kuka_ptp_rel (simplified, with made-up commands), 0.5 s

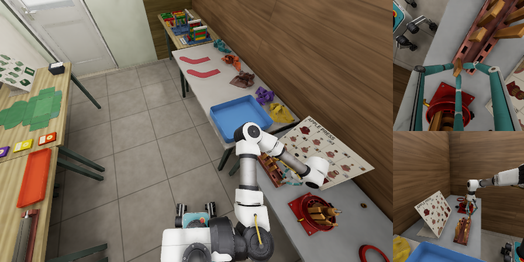R joints 107 2 102 127 88 73 123, 300 -581 103, 0 0 -100, 34 -94 0, 28, tips 0 -20 199, 17 10 200, -17 10 200. Torso joints 294. Base. Camera 117 -11 1048, 52 -1 -85, -3 -100 0

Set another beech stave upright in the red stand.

PTP_REL {A1 -0.06, A2 0.08, A3 0.08, A4 -0.10, A5 0.07, A6 -0.03, A7 0.01}
GRIP(18.3)
SET_thumb({thumb_x 0.0, thumb_y 4.1, thumb_z 0.6})
SET_index({index_x -5.0, index_y -2.9, index_z -0.1})
SET_middle({middle_x 4.3, middle_y -3.9, middle_z 0.0})
